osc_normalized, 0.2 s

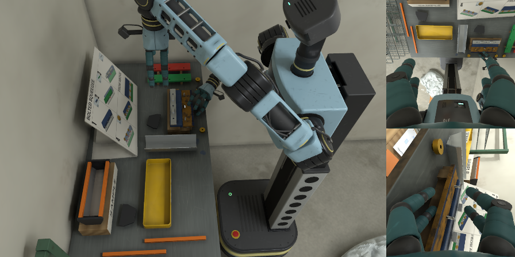R 358 -248 52, 61 73 -31, 19 24 95, 49, tips 19 -33 131, 19 32 131, -19 33 131, -19 -33 131. L 475 17 544, 0 0 -100, 0 -100 0, 112, tips 19 66 131, 19 -66 131, -19 -66 131, -19 66 131. Base. Camera 417 682 1125, -4 -60 -80, -100 5 1

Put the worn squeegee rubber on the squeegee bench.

[0.000, -0.003, -0.002, 0.000, 0.000, 0.000, 0.11, 0.000, 0.000, 0.000, 0.000, 0.000, 0.000, 0.000, 0.000, 0.000, 0.000, 0.000, 0.000, 0.000, 0.000, 0.000, 0.000, 0.000, 0.000, -1.00, 0.000, 0.000, 0.000, 0.000, 0.000, 0.000, 0.000, 0.000, 0.000, 0.000, 0.000, 0.000, 0.000, 0.000, 0.000]
